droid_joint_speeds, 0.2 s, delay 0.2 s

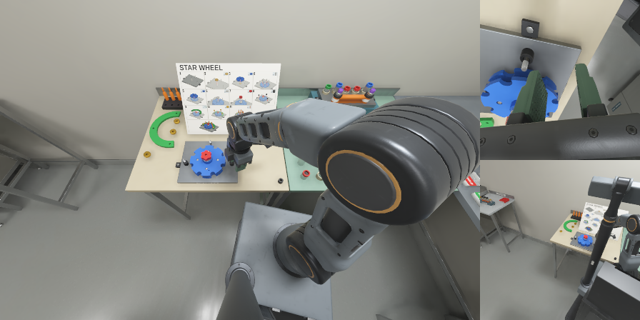R joints -44 8 127 8 47 91, 293 250 101, -8 6 -100, -80 -60 3, 36. Torso joints 478. Base. Head 12 60. Camera 5 180 638, 49 10 -87, 21 -98 0

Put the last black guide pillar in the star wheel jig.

[0.70, -0.15, 0.42, 0.08, -0.13, -1.23, 0.62, 0.000, 0.000, 0.000, 0.00, 0.00, 0.00]
